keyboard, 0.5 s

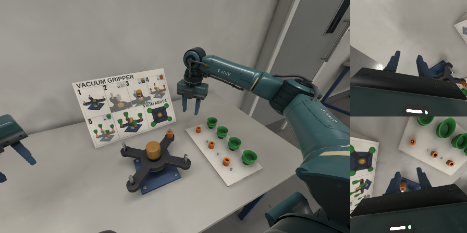R 65 328 480, 0 100 -1, 90 0 -44, 42. L -383 297 189, 0 100 0, 58 0 81, 44. Base. Camera 500, 0 60 80, 100 0 0

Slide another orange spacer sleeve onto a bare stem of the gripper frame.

R> d48 f67 w37
